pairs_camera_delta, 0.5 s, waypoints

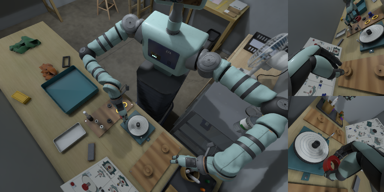R -117 113 758, -5 47 88, 39 82 -42, 38, tips 13 13 104, 17 63 105, 3 64 105. L 149 295 593, -22 45 87, 97 18 16, 9, tips 13 -28 105, 18 -50 106, 3 -50 105. Base. Camera 850, 5 -47 -88

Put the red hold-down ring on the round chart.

R: position x=+81 y=+43 z=+16 rotation rx=+0.2 ry=-2.5 rz=-5.4 grip=-15 thumb thumb_x=-1 thumb_y=+16 thumb_z=-3 index index_x=+0 index_y=-10 index_z=-2 middle middle_x=+0 middle_y=-6 middle_z=-1 | L: position x=+0 y=+0 z=+0 grip=+1 thumb thumb_x=+0 thumb_y=+0 thumb_z=+0 middle middle_x=+0 middle_y=+0 middle_z=+0 | base forward=+0 left=+0 turn_left=+0.0
